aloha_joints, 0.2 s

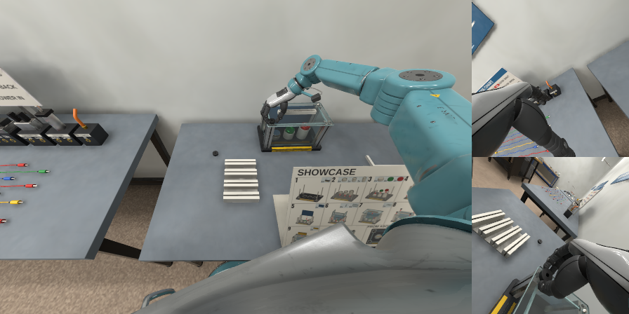R joints 90 47 -99 51 133 -66 -78, 577 -352 963, 0 0 -100, 35 94 0, 23, tips 15 28 124, 24 66 125, 6 66 126. L joints 67 70 -18 118 77 -105 34, 424 377 1212, 0 0 -100, -100 0 0, 96, tips 15 12 123, 21 -106 124, 4 -106 125. Torso joints 341. Base. Head -20 52. Camera 128 -25 1390, 58 -21 -79, -34 -94 0
[1.174, 1.221, -0.318, 2.065, 1.350, -1.833, 0.595, 1.00, 0.015, 0.012, 0.123, 0.021, -0.106, 0.124, 0.004, -0.106, 0.125, 1.578, 0.825, -1.726, 0.887, 2.313, -1.152, -1.366, 0.24, 0.015, 0.028, 0.124, 0.024, 0.066, 0.125, 0.006, 0.066, 0.126, 0.341, 0.000, 0.000, 0.000, -0.347, 0.906]

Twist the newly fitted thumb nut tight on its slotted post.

[1.174, 1.221, -0.319, 2.065, 1.350, -1.833, 0.595, 1.00, 0.015, 0.012, 0.123, 0.021, -0.106, 0.124, 0.004, -0.106, 0.125, 1.585, 0.861, -1.735, 0.955, 2.293, -1.087, -1.282, 0.06, 0.017, 0.045, 0.119, 0.023, 0.057, 0.123, 0.006, 0.058, 0.123, 0.341, 0.000, 0.000, 0.000, -0.346, 0.906]
